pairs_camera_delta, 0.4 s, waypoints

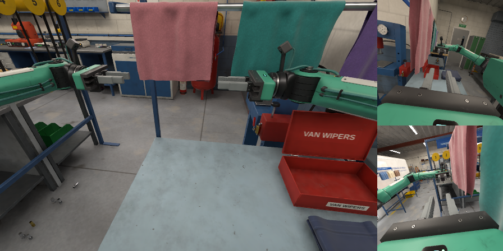R 92 -117 477, -99 -7 11, 13 -53 84, 30. L -199 -144 525, 99 7 -12, -14 53 -83, 30. Base. Head 8 32. Camera 601, 0 -85 -53

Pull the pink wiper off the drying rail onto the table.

R: position x=+0 y=-30 z=+58 rotation rx=+0.0 ry=+0.1 rz=+0.1 | L: position x=+9 y=-23 z=+52 rotation rx=+0.0 ry=-0.2 rz=+0.0 | base forward=+0 left=+0 turn_left=+0.0
